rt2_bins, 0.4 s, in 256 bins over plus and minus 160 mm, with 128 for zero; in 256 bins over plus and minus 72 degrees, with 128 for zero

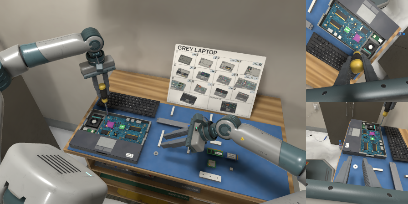R 467 -183 940, 15 78 -61, 98 -19 -1, 32. L 655 102 1002, 0 0 -100, -56 83 1, 29. Base. Camera -56 -180 1696, 69 6 -72, 8 -100 0

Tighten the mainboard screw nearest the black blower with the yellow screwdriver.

0 128 128 128 128 128 128 191 127 129 128 128 128 210 216 128 128 128
